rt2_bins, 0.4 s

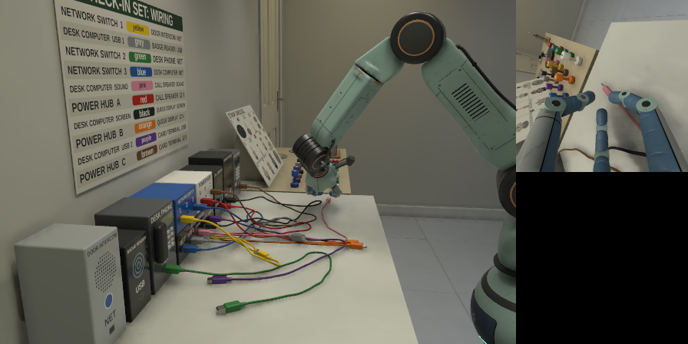R 381 -324 51, -13 -80 -59, 9 58 -81, 24, tips 0 -20 147, 17 10 146, -17 10 146. Base. Camera 354 903 381, 18 -96 -22, -98 -19 -1

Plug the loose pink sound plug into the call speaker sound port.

0 126 113 110 128 128 126 212 128 128 128 128 128 128 128 128 128 128 128 128
